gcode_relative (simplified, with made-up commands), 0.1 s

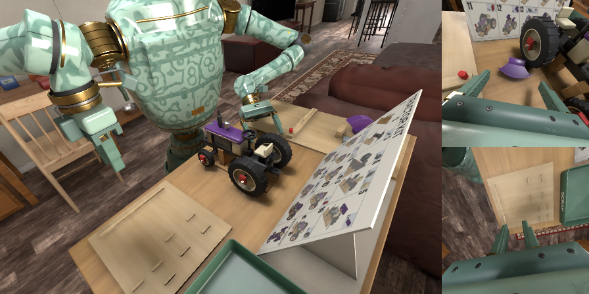R 430 -368 233, 1 1 -100, 98 18 1, 29. L 419 97 47, 78 -29 -56, -35 -94 0, 103. Base. Camera 829 -388 498, -64 45 -61, 63 77 -9

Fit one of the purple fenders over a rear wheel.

T2 G91 G1 X7.9 Y-2.5 Z-5.7
